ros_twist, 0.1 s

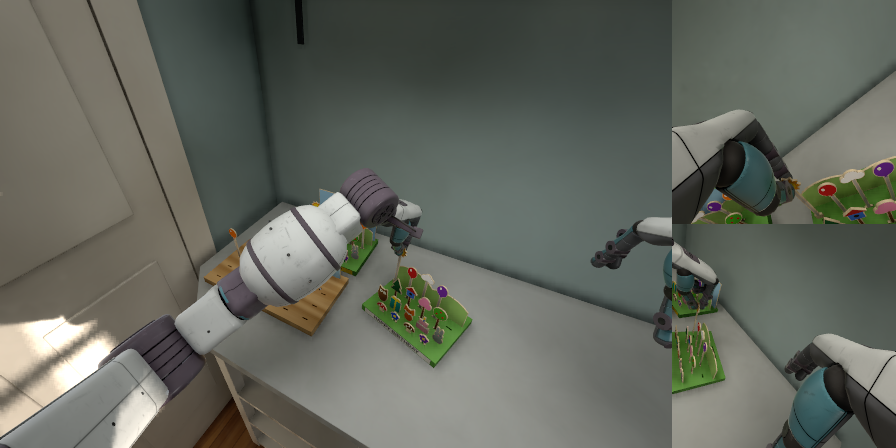R 546 -391 323, 0 0 -100, 100 0 0, 119, tips 21 -14 152, 30 130 154, 6 130 155. L 775 -76 178, 11 -6 -99, -87 49 -12, 0, tips 21 -47 153, 25 -65 155, 9 -55 79. Base. Head 7 37. Camera 187 11 685, 79 10 -61, 13 -99 0

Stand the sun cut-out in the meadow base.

right_twist: {linear: {x: 0.000, y: 0.000, z: 0.000}, angular: {x: 0.00, y: 0.00, z: 0.00}}
right_gripper: {position: 0.119}
right_thumb: {thumb_x: 0.000, thumb_y: 0.000, thumb_z: 0.000}
right_index: {index_x: 0.000, index_y: 0.000, index_z: 0.000}
right_middle: {middle_x: 0.000, middle_y: 0.000, middle_z: 0.000}
left_twist: {linear: {x: 0.002, y: 0.005, z: -0.058}, angular: {x: -0.06, y: -0.04, z: 0.09}}
left_gripper: {position: 0.000}
left_thumb: {thumb_x: 0.000, thumb_y: 0.000, thumb_z: 0.000}
left_index: {index_x: 0.000, index_y: 0.000, index_z: 0.000}
left_middle: {middle_x: 0.000, middle_y: 0.000, middle_z: 0.000}
cmd_vel: {linear: {x: 0.000, y: 0.000}, angular: {z: 0.00}}
head: {pan: 0.00, tilt: 0.00}
